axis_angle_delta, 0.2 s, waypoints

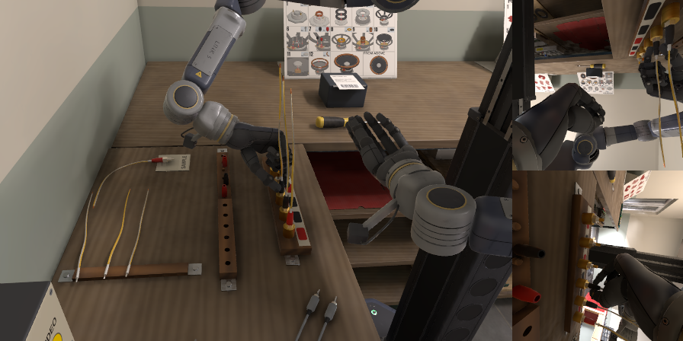R 315 -44 62, -41 67 -62, -86 -52 0, 1, tips 14 34 124, 16 57 125, 6 44 73, -10 41 65, -21 39 59. L 202 -13 196, 34 -82 46, 48 57 66, 0, tips 15 -41 123, 22 -51 126, 4 -50 125, -12 -51 122, -27 -53 109. Base. Camera 466 542 493, -14 -82 -56, -99 15 3

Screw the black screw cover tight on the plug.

right position: -0.2 -0.1 0.1; rotation: 0.00 0.00 -1.00 25.0; gripper: 0.0; thumb: 0.2 0.9 -0.3; index: 0.1 -0.7 -0.3; middle: 0.0 0.0 -0.2; ring: 0.0 0.0 -0.2; little: 0.1 0.1 -0.3
left position: 0.0 0.0 0.0; thumb: 0.0 -0.2 -0.1; index: -0.1 0.3 -0.1; middle: 0.0 0.1 0.0; ring: 0.0 0.0 0.0; little: 0.0 0.0 0.0
base: 0.0 0.0 0.0
